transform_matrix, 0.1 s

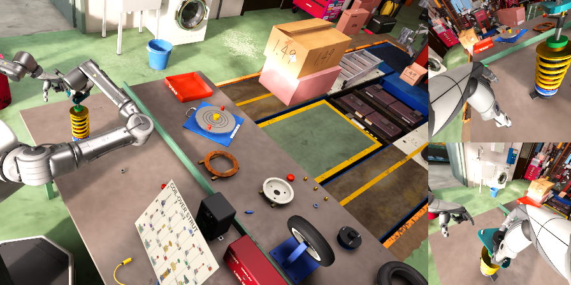R 565 65 1139, -4 37 -93, 100 10 0, 21, tips 15 24 122, 18 74 124, 7 49 67, -11 47 60. L 600 240 1006, -11 -24 -97, -91 41 0, 65, tips 10 4 134, 16 -106 135, 7 -47 80, -11 -43 71. Base. Camera -357 -916 2171, 70 21 -68, 46 -86 21
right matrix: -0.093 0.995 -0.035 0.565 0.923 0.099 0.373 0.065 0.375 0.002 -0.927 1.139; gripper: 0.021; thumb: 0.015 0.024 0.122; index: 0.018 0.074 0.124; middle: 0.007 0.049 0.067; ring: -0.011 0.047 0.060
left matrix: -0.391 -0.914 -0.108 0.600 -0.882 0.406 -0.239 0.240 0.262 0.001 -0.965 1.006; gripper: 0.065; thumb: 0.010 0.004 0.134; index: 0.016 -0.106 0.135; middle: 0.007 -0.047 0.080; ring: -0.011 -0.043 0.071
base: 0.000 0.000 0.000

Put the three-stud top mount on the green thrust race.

right matrix: -0.100 0.994 -0.040 0.566 0.922 0.108 0.372 0.065 0.374 0.001 -0.928 1.137; gripper: 0.005; thumb: 0.016 0.038 0.119; index: 0.020 0.061 0.119; middle: 0.007 0.049 0.068
left matrix: -0.391 -0.914 -0.107 0.600 -0.882 0.406 -0.238 0.240 0.261 0.002 -0.965 1.006; thumb: 0.010 0.005 0.134; index: 0.016 -0.107 0.135; ring: -0.011 -0.044 0.071
